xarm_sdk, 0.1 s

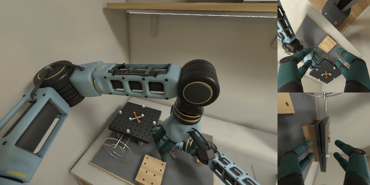R 563 101 954, 22 96 -16, 3 16 99, 54, tips 19 -35 131, 19 35 131, -19 35 131, -19 -35 131. L 381 17 1144, 5 4 -100, -61 79 0, 63, tips 18 40 131, 19 -40 131, -19 -40 131, -19 40 131. Base. Head 21 34. Camera 137 32 1486, 77 30 -57, 36 -93 0
right.set_servo_cartesian([562.6, 100.8, 953.7, 99.3, 0.1, 167.2])
right.set_gripper_position(413)
right.move_thumb(18.6, -35.1, 131.1)
right.move_index(18.6, 35.4, 131.1)
right.move_middle(-18.6, 34.7, 130.8)
right.move_ring(-18.6, -34.9, 130.6)
left.set_servo_cartesian([380.8, 17.5, 1143.9, -180.0, 3.5, -142.5])
left.set_gripper_position(483)
left.move_thumb(18.4, 39.6, 131.5)
left.move_index(18.6, -40.1, 130.9)
left.move_middle(-18.6, -39.7, 131.0)
left.move_ring(-18.6, 40.0, 130.9)
base.move(0.0, 0.0, 0.0)
head.move(21.2, 34.3)

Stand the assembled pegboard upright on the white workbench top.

right.set_servo_cartesian([563.1, 103.9, 950.9, 99.3, 0.0, 166.8])
right.move_thumb(18.6, -35.0, 131.1)
right.move_index(18.6, 35.6, 131.1)
right.move_middle(-18.6, 35.4, 130.7)
right.move_ring(-18.6, -35.2, 130.7)
left.set_servo_cartesian([380.9, 17.2, 1143.9, -180.1, 3.6, -142.5])
left.set_gripper_position(486)
left.move_thumb(18.4, 39.8, 131.5)
left.move_index(18.6, -41.0, 131.2)
left.move_middle(-18.6, -40.0, 131.0)
left.move_ring(-18.6, 40.2, 131.6)
base.move(0.0, 0.1, 0.0)
head.move(21.1, 34.4)
